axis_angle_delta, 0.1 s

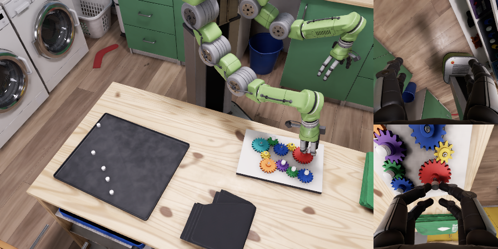R 657 -56 80, 21 14 -97, -55 84 0, 13, tips 18 -15 146, 18 14 146, -18 13 145, -18 -13 146. L 397 350 97, 0 0 -100, 0 -100 0, 126, tips 18 74 147, 18 -74 147, -18 -74 147, -18 74 147. Base. Camera 1037 -808 1148, -55 30 -78, 52 85 -4

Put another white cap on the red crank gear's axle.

right position: 0.0 0.0 -0.2; gripper: 0.0; thumb: 0.0 0.2 -0.1; index: 0.2 -0.3 -0.1; middle: 0.0 0.0 0.1; ring: 0.0 0.0 0.0
left position: 0.0 0.0 0.0; rotation: -0.03 1.00 -0.01 0.1
base: 0.0 0.0 0.0
